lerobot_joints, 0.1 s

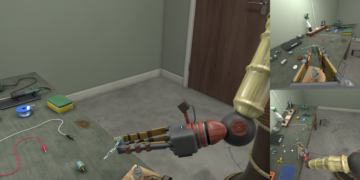R joints 49 41 75 26 -112 55 -26, 390 -723 877, -17 -95 -27, -96 22 -15, 22. Torso joints 299. Camera 959 -738 1306, -90 6 -43, 6 100 1
{"j1.pos": 48.6, "j2.pos": 41.2, "j3.pos": 75.2, "j4.pos": 26.5, "j5.pos": -112.4, "j6.pos": 54.8, "j7.pos": -26.1, "grip.pos": 17, "t1.pos": 299.2}

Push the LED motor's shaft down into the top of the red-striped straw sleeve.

{"j1.pos": 46.0, "j2.pos": 45.2, "j3.pos": 76.4, "j4.pos": 24.4, "j5.pos": -117.9, "j6.pos": 64.1, "j7.pos": -25.3, "grip.pos": 10, "t1.pos": 299.2}
